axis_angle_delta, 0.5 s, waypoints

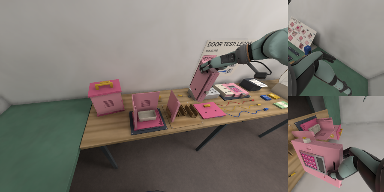R 527 -383 329, 64 -17 -75, 23 97 -2, 25, tips 15 20 105, 20 58 105, 6 57 105. L 363 440 411, 73 47 -50, 66 -67 33, 81, tips 13 10 103, 18 -89 104, 3 -89 105. Base. Head -10 32. Camera 170 -16 530, 73 -15 -66, -17 -98 3

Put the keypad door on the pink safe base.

right position: -2.0 10.6 1.9; rotation: 0.01 -0.01 -1.00 31.5; gripper: 1.0; thumb: 0.1 1.9 -0.5; index: -0.1 -1.0 -0.3; middle: -0.1 -0.9 -0.3
left position: 0.0 0.0 0.0; rotation: -0.93 -0.19 -0.32 0.1
base: 0.0 0.0 0.0
